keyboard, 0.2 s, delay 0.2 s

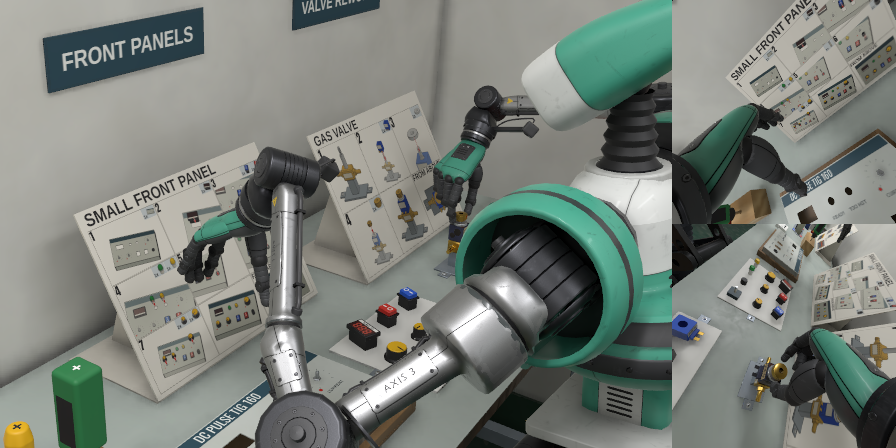R 270 663 1560, 3 100 -1, -67 1 -75, 22, tips 15 21 124, 15 72 125, 6 44 74, -10 40 66, -21 39 60. L -115 569 1061, 0 100 0, 78 0 -62, 96, tips 15 12 123, 21 -106 124, 4 -106 125, -13 -107 122, -28 -104 102. Base. Camera 779, 2 41 91, 100 -4 0

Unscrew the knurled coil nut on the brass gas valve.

R> a1 r1 w1 e6 x1
